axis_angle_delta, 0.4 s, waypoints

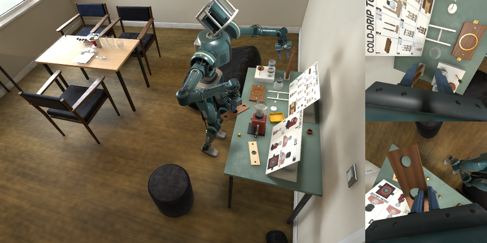R 329 -363 1091, 1 -1 -100, -88 48 -1, 11. L 472 344 1054, 26 -1 -96, -94 -23 -25, 46. Base. Camera 684 -1340 2224, -41 51 -76, 86 50 -13

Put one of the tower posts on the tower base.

right position: 0.0 0.0 0.0; gripper: 0.0
left position: 4.9 13.4 0.6; rotation: 0.14 0.55 -0.82 27.6
base: 0.0 0.0 0.0
